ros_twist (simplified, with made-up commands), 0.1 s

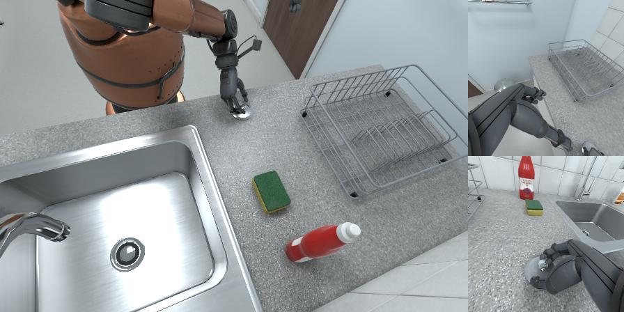R 512 -132 193, 56 16 -81, 9 -99 -13, 31, tips 12 16 104, 20 62 106, 6 58 104, -8 34 52. L 511 57 410, 30 -69 -66, -66 -65 37, 81, tips 13 10 103, 18 -89 104, 3 -89 105, -11 -90 102. Camera 614 -609 738, -9 49 -87, 90 41 14

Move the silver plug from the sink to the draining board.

right_twist: {linear: {x: 0.000, y: 0.000, z: 0.000}, angular: {x: 0.00, y: 0.00, z: 0.00}}
right_gripper: {position: 0.040}
right_thumb: {thumb_x: 0.000, thumb_y: 0.000, thumb_z: 0.000}
right_index: {index_x: 0.000, index_y: 0.000, index_z: 0.000}
right_middle: {middle_x: 0.000, middle_y: 0.014, middle_z: 0.000}
right_ring: {ring_x: 0.000, ring_y: 0.000, ring_z: 0.000}
left_twist: {linear: {x: 0.000, y: 0.000, z: 0.000}, angular: {x: 0.00, y: 0.00, z: 0.00}}
left_gripper: {position: 0.081}
left_thumb: {thumb_x: 0.000, thumb_y: 0.000, thumb_z: 0.000}
left_index: {index_x: 0.000, index_y: 0.000, index_z: 0.000}
left_middle: {middle_x: 0.000, middle_y: 0.000, middle_z: 0.000}
left_ring: {ring_x: 0.000, ring_y: 0.000, ring_z: 0.000}
